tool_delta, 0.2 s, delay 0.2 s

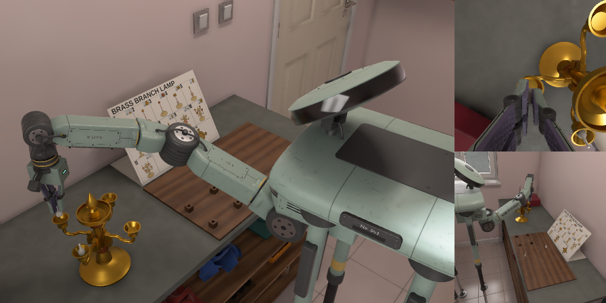R -446 854 908, 0 100 0, 99 0 -15, 4. Base. Camera 1903, 1 59 81, 100 -2 0

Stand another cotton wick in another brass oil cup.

R500502513500500500496 B500500500
